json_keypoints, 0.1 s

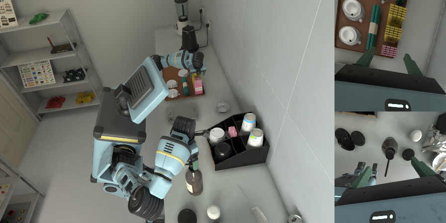R 377 -280 308, 0 -1 -100, 35 -94 1, 110. L 535 499 183, 0 43 -90, 100 0 0, 80. Base. Camera 368 -860 1165, -6 72 -69, 99 -7 -15
{"right": {"points": [376.7, -279.2, 428.4, 354.0, -219.5, 307.8, 399.3, -340.9, 308.9]}, "left": {"points": [535.3, 448.1, 291.2, 585.5, 499.3, 182.8, 485.4, 499.6, 182.7]}, "base": [0.0, 0.0, 0.000]}

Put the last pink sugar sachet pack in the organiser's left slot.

{"right": {"points": [376.7, -279.1, 428.4, 354.0, -219.4, 307.8, 399.3, -340.8, 308.9]}, "left": {"points": [534.7, 449.1, 272.2, 584.9, 499.9, 164.2, 487.8, 501.1, 163.3]}, "base": [-0.1, 0.1, 0.000]}
